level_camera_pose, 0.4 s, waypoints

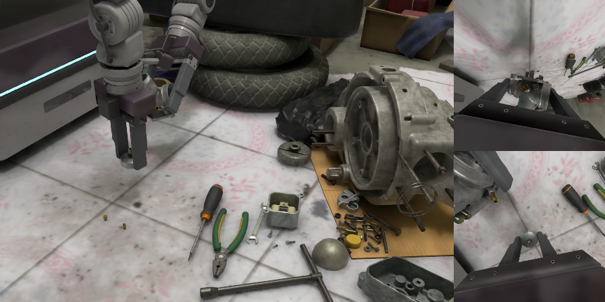R -160 523 802, 1 100 4, 73 2 -69, 40. L -129 476 915, -28 62 -73, 75 -33 -57, 94. Camera 598, 2 53 85, 100 -3 0
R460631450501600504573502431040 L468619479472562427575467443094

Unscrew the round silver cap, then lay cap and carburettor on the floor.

R459643448500600500556500417031 L466622481460575448537461415084
